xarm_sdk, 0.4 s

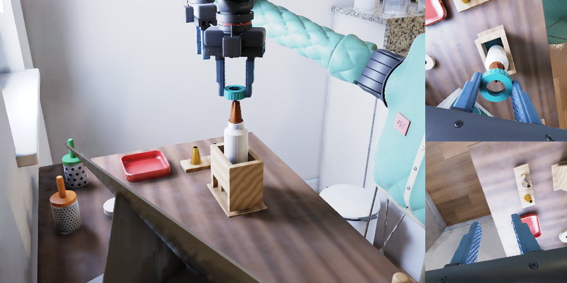R 618 -245 266, 0 0 -100, -2 100 0, 45. L 616 27 253, 0 0 -100, -90 44 0, 43. Camera 860 832 538, -21 -88 -43, -97 25 -2
right.set_servo_cartesian([617.8, -244.6, 266.3, -179.8, 0.0, -179.0])
right.set_gripper_position(349)
left.set_servo_cartesian([615.6, 26.7, 252.8, 179.9, 0.1, -116.4])
left.set_gripper_position(334)

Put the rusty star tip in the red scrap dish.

right.set_servo_cartesian([617.9, -227.2, 265.8, -179.9, 0.0, -178.8])
left.set_servo_cartesian([612.8, 44.1, 253.2, 179.9, 0.1, -116.4])
left.set_gripper_position(259)
